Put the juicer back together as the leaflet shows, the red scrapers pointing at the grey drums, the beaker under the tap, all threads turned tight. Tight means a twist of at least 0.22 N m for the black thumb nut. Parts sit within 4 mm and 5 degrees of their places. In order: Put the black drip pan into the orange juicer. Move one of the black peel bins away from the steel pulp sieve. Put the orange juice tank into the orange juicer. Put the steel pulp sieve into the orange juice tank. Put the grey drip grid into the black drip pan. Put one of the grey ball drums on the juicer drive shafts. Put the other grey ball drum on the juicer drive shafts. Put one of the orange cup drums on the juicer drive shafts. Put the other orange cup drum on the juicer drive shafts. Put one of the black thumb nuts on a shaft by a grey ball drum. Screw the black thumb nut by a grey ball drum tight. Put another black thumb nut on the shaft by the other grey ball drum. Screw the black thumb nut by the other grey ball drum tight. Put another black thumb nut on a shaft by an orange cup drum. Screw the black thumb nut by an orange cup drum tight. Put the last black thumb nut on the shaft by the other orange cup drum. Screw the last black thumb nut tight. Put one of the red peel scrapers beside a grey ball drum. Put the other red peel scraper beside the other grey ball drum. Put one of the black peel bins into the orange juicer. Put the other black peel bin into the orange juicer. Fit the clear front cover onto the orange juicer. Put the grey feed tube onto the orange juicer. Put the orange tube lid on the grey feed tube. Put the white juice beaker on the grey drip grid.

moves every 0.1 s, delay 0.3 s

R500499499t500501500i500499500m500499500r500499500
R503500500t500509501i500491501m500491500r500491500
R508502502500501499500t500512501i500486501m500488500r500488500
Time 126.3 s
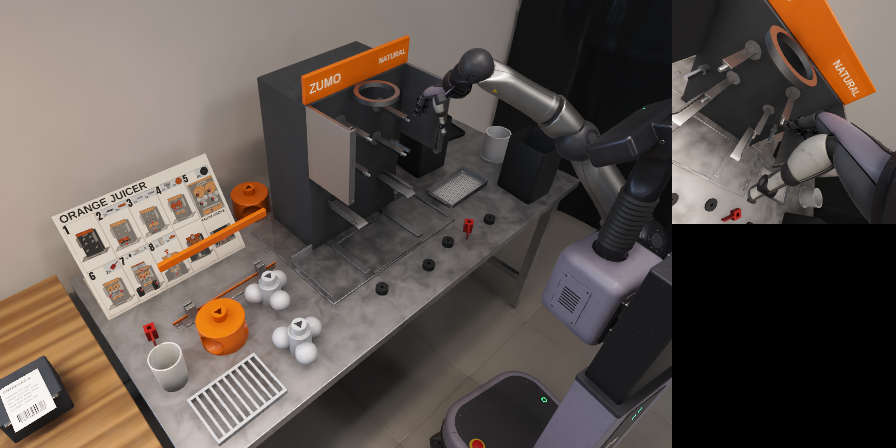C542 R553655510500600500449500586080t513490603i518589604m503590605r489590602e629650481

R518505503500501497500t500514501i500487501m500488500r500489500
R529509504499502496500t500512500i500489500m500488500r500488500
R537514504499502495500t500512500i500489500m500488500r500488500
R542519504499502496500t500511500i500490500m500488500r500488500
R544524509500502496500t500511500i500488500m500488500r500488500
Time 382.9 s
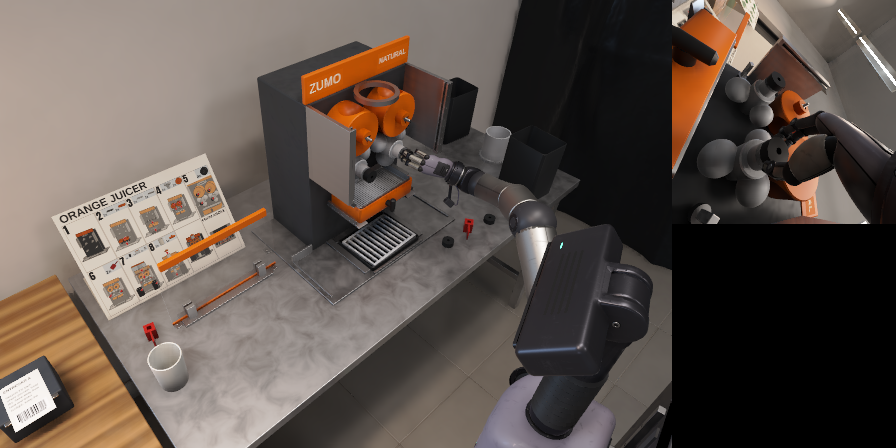C542 R545689524435500576439440448026t513518604i521558605m504557605r491537547e596671436

R499499500454499553500
R499499500454499553500t503528490m501491497
R499499500454500552500
R499499500454500552500
R499499500455500552500
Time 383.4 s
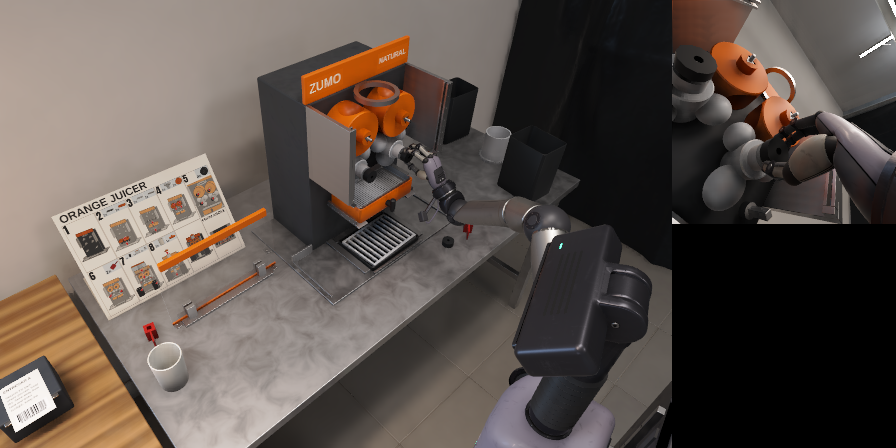C542 R545689524435500576504400503026t513518604i521557605m504557604r491537547e605674437

R499499500455500553500
R499499500454500553500
R499500500454500553500
R499500500454500552500
R498500500454500552500
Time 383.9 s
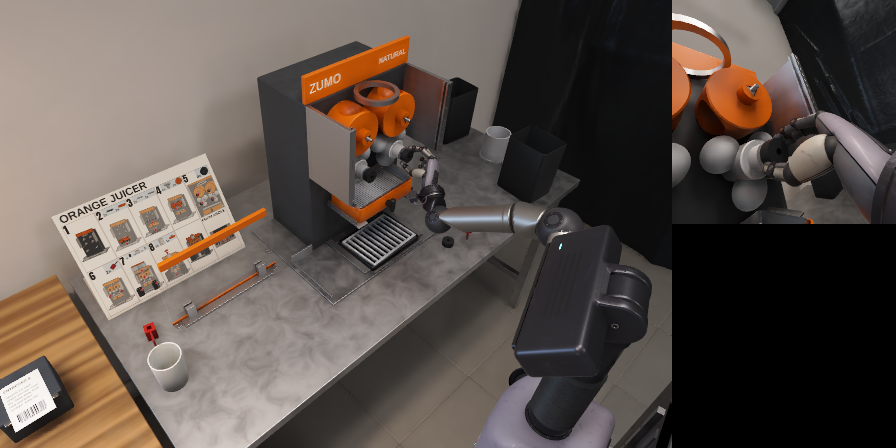C542 R545689524435500576565448555026t511518604i521557605m505557605r491537547e612676437

R498500499454500553500
R498500499454500553500t507529490
R498500499454500553500
R498500499454500553500
R498499499454500553500
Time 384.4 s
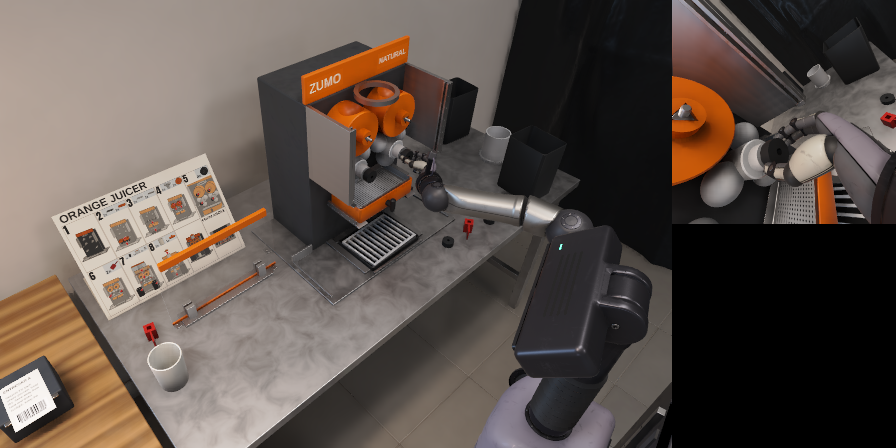C542 R545689524435500576569541559026t511518604i521557605m505557605r491537547e616676435

R498499500454500553500
R498499500454499552500
R498499500455499552500
R498498500455500553500
R499498500454500553500t504522494i498489497m499492498
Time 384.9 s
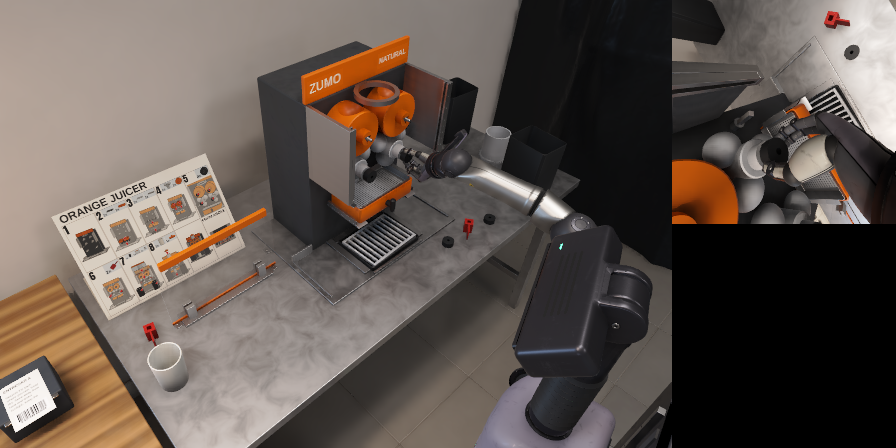C542 R544690524435500576513599511026t512518604i521557605m505557605r491537547e619678435

R499498500454500553500t501508499i499496499m500497499
R499498500457500550500t500499500i500501500m500501500
R499498500469500536500t500498500i500502500m501503500
Rt500497500i500503500m500504500
R500499500493500508500t501497500i500504500m500504500
